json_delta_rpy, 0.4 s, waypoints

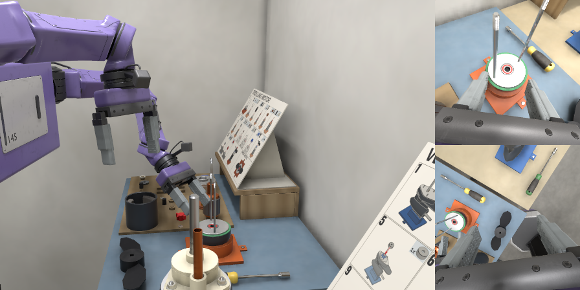R 413 -146 335, 13 -11 -98, -63 -77 0, 94. L 514 93 121, 62 -44 -65, -58 -81 -1, 63. Base. Camera 598 -827 535, -3 97 -26, 100 3 0

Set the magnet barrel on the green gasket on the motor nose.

{"right": {"position": {"x": 0.0, "y": 0.1, "z": 0.0}}, "left": {"position": {"x": -78.2, "y": 44.9, "z": 16.9}, "rotation": {"roll": 13.3, "pitch": 18.3, "yaw": -7.1}}}
